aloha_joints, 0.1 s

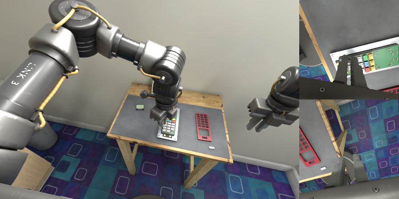R joints 121 45 -123 123 -70 13 -9, 447 -318 111, 0 0 -100, -13 -99 0, 18. L joints 105 1 -109 104 -69 10 71, 449 12 54, 0 0 -100, 85 -52 0, 8. Torso joints 607. Base. Camera 129 13 540, 67 11 -73, 17 -99 0
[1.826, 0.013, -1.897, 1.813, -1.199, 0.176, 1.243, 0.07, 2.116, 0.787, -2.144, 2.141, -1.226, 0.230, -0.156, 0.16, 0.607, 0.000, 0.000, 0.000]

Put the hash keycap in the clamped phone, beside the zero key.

[1.809, -0.059, -1.869, 1.779, -1.217, 0.173, 1.600, 0.05, 2.114, 0.786, -2.144, 2.140, -1.225, 0.228, -0.155, 0.16, 0.608, 0.000, 0.000, 0.000]
